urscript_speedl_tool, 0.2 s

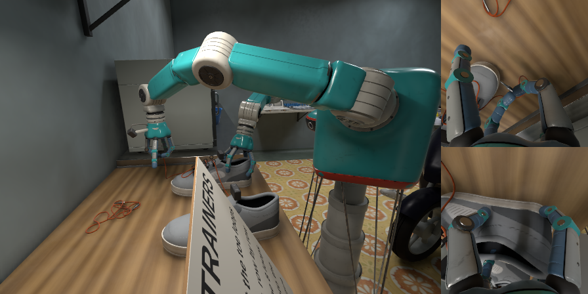R 46 310 698, -26 92 -31, 81 3 -58, 91, tips 0 -57 123, 59 0 123, 0 48 123, -54 0 123. L -214 256 698, 1 100 0, -100 1 -3, 0, tips 0 6 111, 86 0 117, 0 -7 111, -84 0 117. Base. Camera 364, -1 30 95, 100 3 0

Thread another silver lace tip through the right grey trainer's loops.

speedl(in_tool([0.000, 0.000, 0.000, 0.00, 0.00, 0.00]), a=5) # right
rq_move(100) # right
set_thumb([0.005, 0.005, 0.000]) # right
set_index([0.000, 0.000, 0.000]) # right
set_middle([0.000, 0.000, 0.000]) # right
set_ring([0.000, 0.000, 0.000]) # right
speedl(in_tool([-0.029, -0.158, -0.076, 0.42, -0.16, -0.33]), a=5) # left
rq_move(255) # left
set_thumb([0.000, -0.005, -0.005]) # left
set_index([-0.008, 0.000, 0.002]) # left
set_middle([0.000, 0.005, -0.010]) # left
set_ring([0.005, 0.000, 0.002]) # left
set_base([0.000, 0.000, 0.00])
